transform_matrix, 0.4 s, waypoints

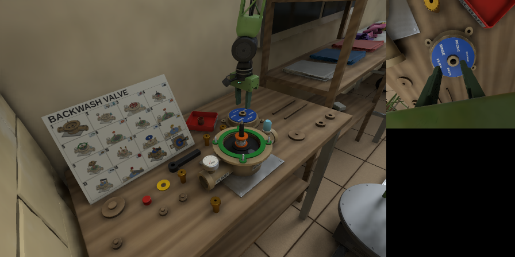R 752 -201 88, 0 0 -100, 62 -79 0, 41. Base. Camera 911 567 529, 7 -82 -57, -99 -1 -11
matrix: 0.788 0.616 -0.004 0.752 0.616 -0.788 0.003 -0.201 -0.001 -0.004 -1.000 0.088; gripper: 0.041
base: 0.000 0.000 0.000

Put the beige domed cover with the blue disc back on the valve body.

matrix: 0.788 0.615 -0.001 0.751 0.615 -0.788 0.000 -0.209 -0.001 0.000 -1.000 0.041
